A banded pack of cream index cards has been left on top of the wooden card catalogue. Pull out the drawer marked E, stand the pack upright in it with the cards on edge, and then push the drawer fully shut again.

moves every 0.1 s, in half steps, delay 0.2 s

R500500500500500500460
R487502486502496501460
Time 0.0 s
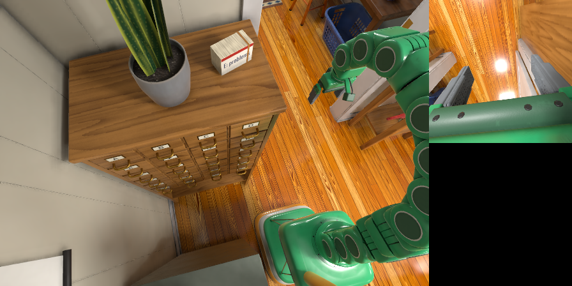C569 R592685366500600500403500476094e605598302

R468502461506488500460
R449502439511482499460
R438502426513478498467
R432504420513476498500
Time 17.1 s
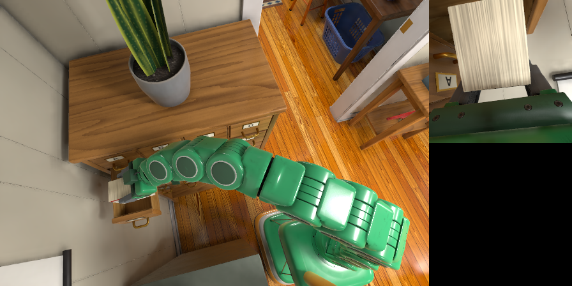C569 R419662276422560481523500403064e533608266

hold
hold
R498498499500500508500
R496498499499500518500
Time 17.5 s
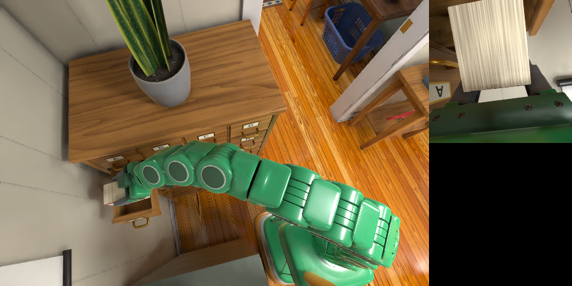C569 R416663275422560481523500403064e532609266

R497498497498498522500
R497496497498498522500e521516535
R497498495496498520500e520518533
R499498498498498514500
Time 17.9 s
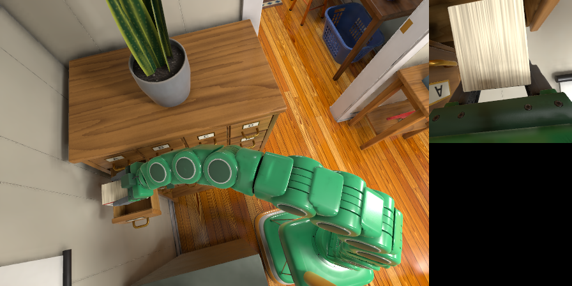C569 R415663275415549480524502403064e535610270

R501496496500498508500
R501496498
hold
hold
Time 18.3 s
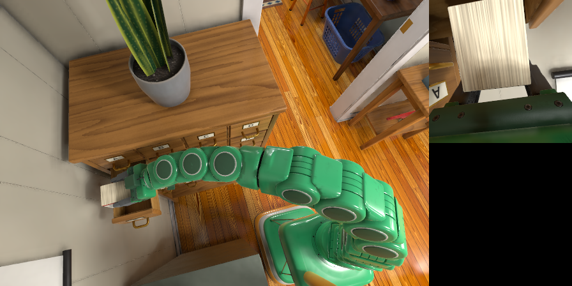C569 R415664275412541478525502403064e538614276

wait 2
R501512502
R503528503
R502540501
R501550498
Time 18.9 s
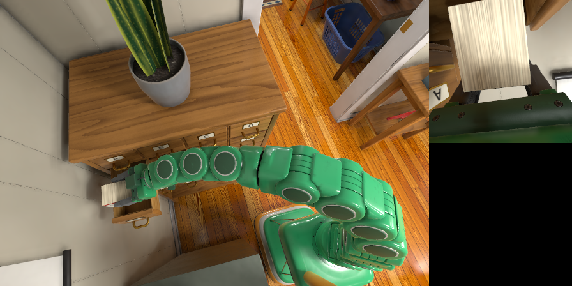C569 R415666275412541478525503403064e538614277

R501558498499500498500
R501558498
R500550500501500496500
R501540498502500492500
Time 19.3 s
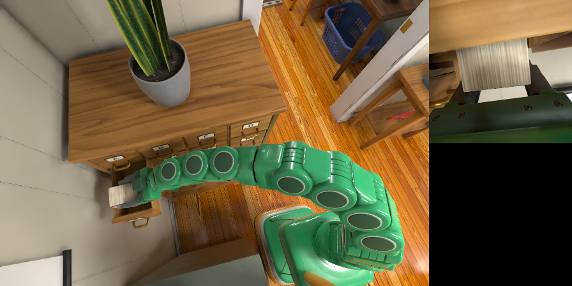C569 R415679275412542478525502403064e537623283

R501528502503500490500
R501520502503500490500
R500514500503500490500
R499510502503500488500
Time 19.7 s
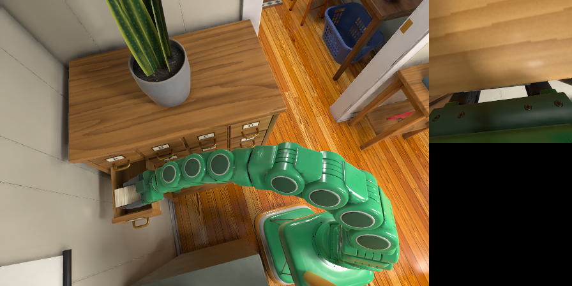C569 R415685275414547479525502403064e534624283

R500508500501500488500
R502510501501500488500
R502506499502500492500
hold
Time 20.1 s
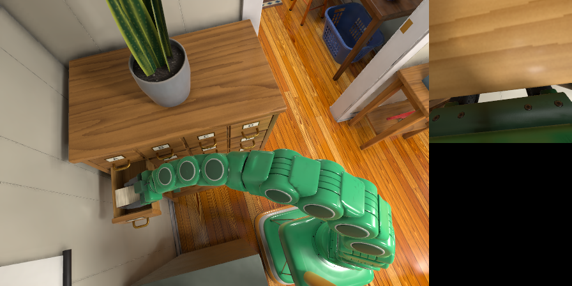C569 R415687275418553480525502403064e531621277

R500500500
hold
R499502502500500500512
hold
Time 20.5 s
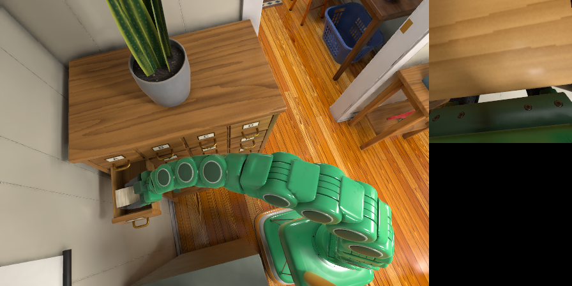C569 R415688275419555480525502403064e530620275

R500500500
hold
hold
hold
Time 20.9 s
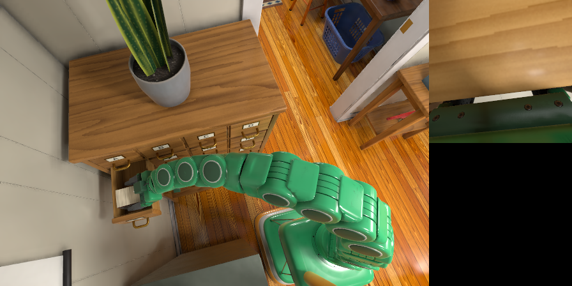C569 R415688275419555480526502403076e530620275

Re505504510
Re509508519
Re509510519
Re508510517
Re508510515
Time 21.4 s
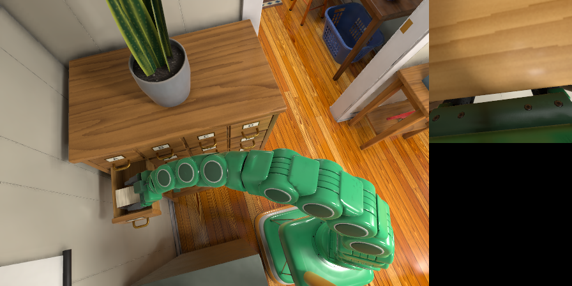C569 R415688275419555480525502403076e530621278

Re506510514
Re506512514
R500500500e506512514
Re507512512
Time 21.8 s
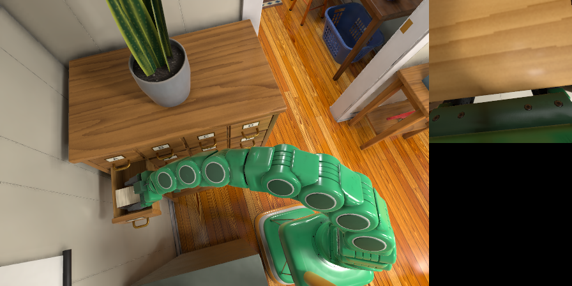C569 R415688275419555480526502403076e532623281

Re505512510
Re505514512
Re505514510
Re505514510
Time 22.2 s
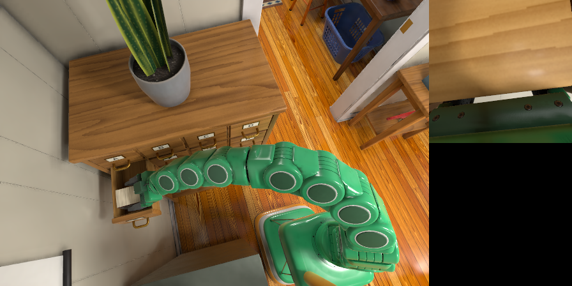C569 R415688275419555480526502403076e533626284

Re506514508
Re506516508
R504482501
R508456500
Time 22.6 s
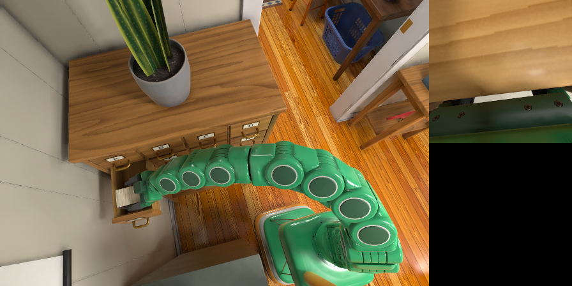C569 R415688275419555480525502403076e534629286

R516432496503500497500
R522418490506502495500e525442472
R526436468512502493500
R534474441522504490500
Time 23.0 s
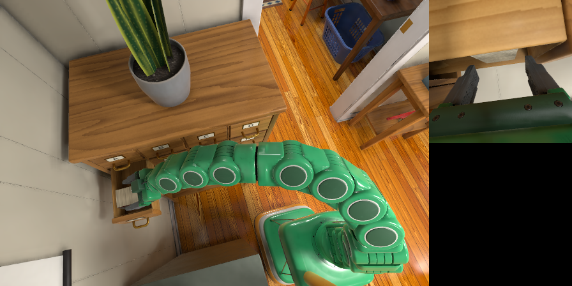C569 R418675274420557482525504403076e539621283

R539502424529504488500
R542514421529504486500
R541516424530506484500
R540528426530508484500
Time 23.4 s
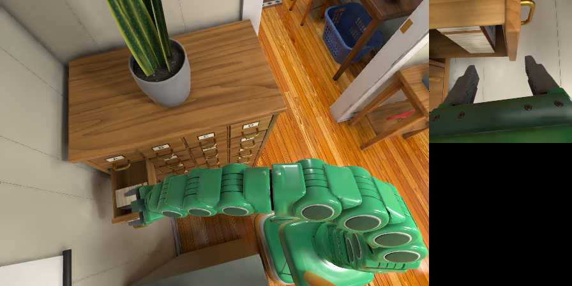C569 R425672262424564493523518404076e542611268

R537536438529508486500
R532548453527510487500
R525554472520510489500
R515548490514510494500
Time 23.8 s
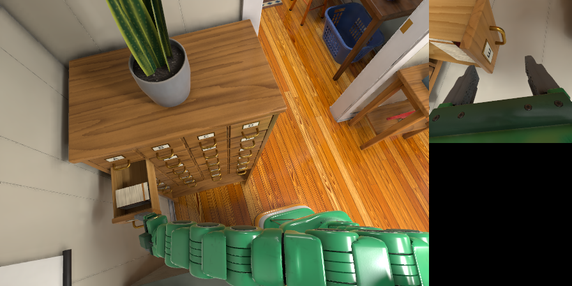C569 R434679247431571513520537409076e544604238

R509532498
R504516501502502499500
hold
hold
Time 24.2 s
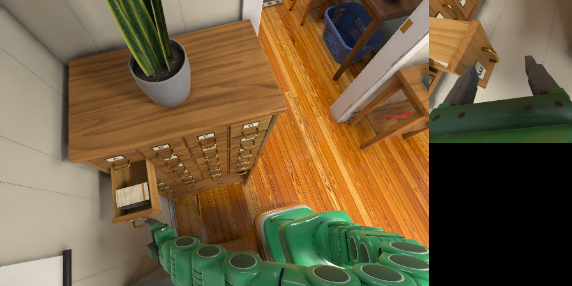C569 R437688245434571523517544412076e543609221

hold
R494500529506502495460
R486500563512504493460
R480498584519506491460
R477500593521508492460
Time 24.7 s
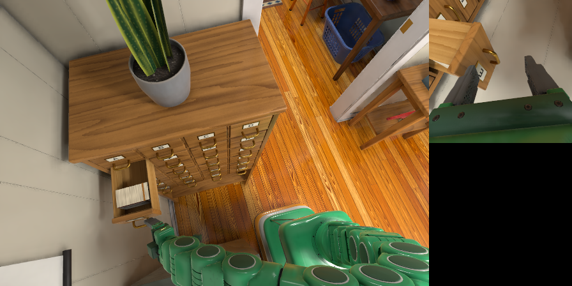C569 R436688249436572526517546413060e540610223

R475504601522508490462
R476504603522506490500
R474504603522506490500
R475506601522506490500
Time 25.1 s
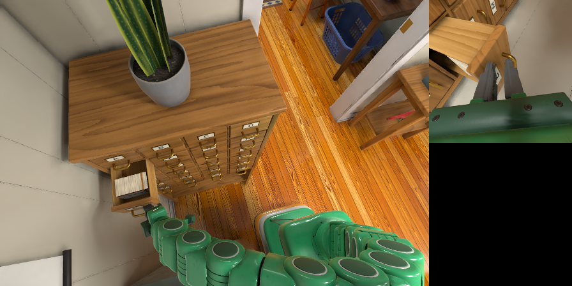C569 R432687265442572539516557419009e533613225

R476504597519506491500
R477502593516506494500
R482500576511502497500
R486500556
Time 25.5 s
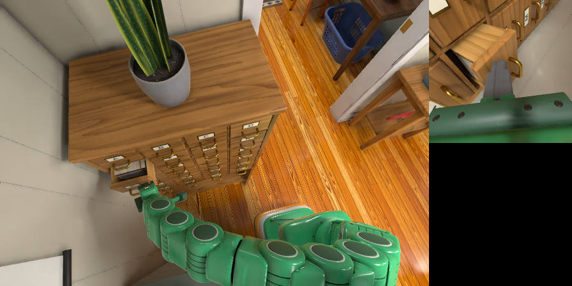C569 R427688286450569552517567428000e522618232

R490500543
R490498535
R494498521
hold
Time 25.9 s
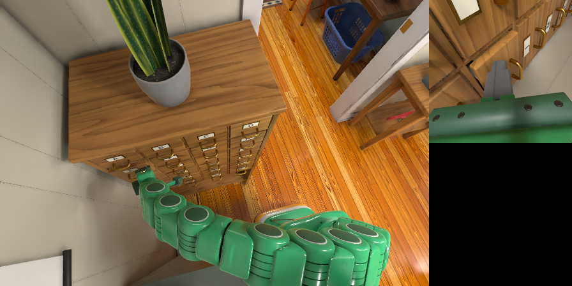C569 R424688298451567556518570431000e518621239

hold
hold
Re499498510
hold
Re500496515
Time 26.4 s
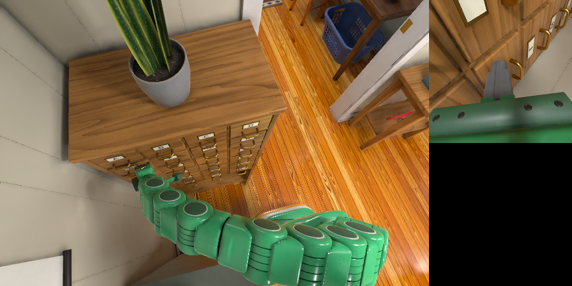C569 R423688300451568556518570431000e517620241

R504494495502500501540
R516484473502500501540
R529468450502500501540
R539460432502500501530
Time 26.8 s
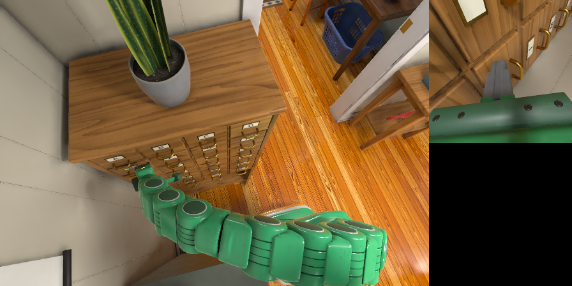C569 R423688299452568555518569430003e517619242

R541462424
R540468426
R534474439500500500500
R526478453e531482472
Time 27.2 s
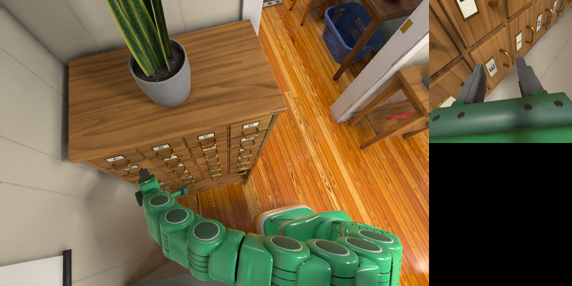C569 R431681287451567556518570431050e526614231

R515486471
R506494487
hold
hold
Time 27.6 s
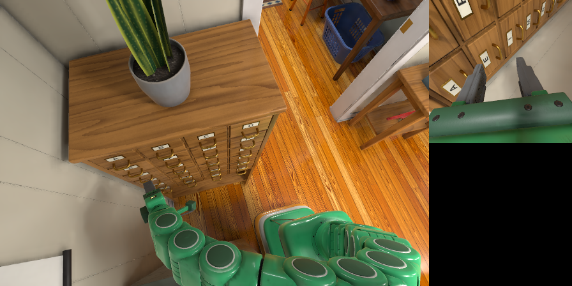C569 R437677277451567556518571431050e534610224

hold
hold
hold
hold
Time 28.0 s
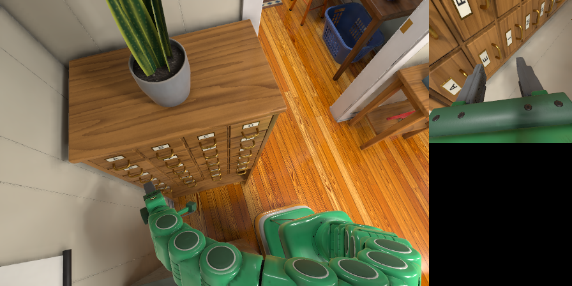C569 R437677277451567556518570431050e534610224

hold
hold
hold
hold
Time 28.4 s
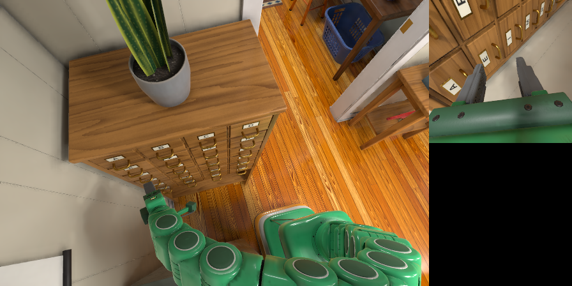C569 R437677277451567556518570431050e534610224

done
